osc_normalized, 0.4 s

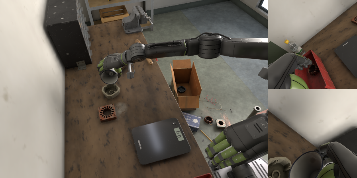R 694 -564 959, 18 -30 -94, 92 -28 27, 75, tips 15 2 125, 21 92 126, 4 92 125, -12 91 121, -28 91 109. L 424 -28 1120, 0 0 -100, -100 0 0, 96, tips 15 12 123, 21 -106 124, 4 -106 125, -13 -107 122, -28 -104 102. Camera 690 106 1610, -10 -63 -77, -97 24 -7

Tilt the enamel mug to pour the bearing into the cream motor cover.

[0.006, -0.017, -0.027, -0.185, 0.047, -0.024, -0.25, 0.000, 0.000, 0.000, 0.000, 0.000, 0.000, 0.000, 0.000, 0.000, 0.000, 0.000, 0.000, 0.000, 0.000, 0.000, 0.000, 0.000, 0.000, 0.000, 0.000, 0.000, -1.00, 0.000, 0.000, 0.000, 0.000, 0.000, 0.000, 0.000, 0.000, 0.000, 0.000, 0.000, 0.000, 0.000, 0.000, 0.000]
